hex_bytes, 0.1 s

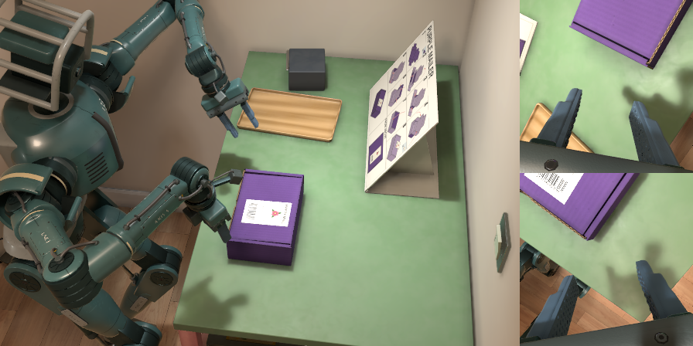R -133 1209 999, 17 97 16, 63 2 -77, 60. L -76 1220 1336, 47 86 -21, -88 46 -9, 50. Base. Camera 1391, -2 72 69, 100 3 0

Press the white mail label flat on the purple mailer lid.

done
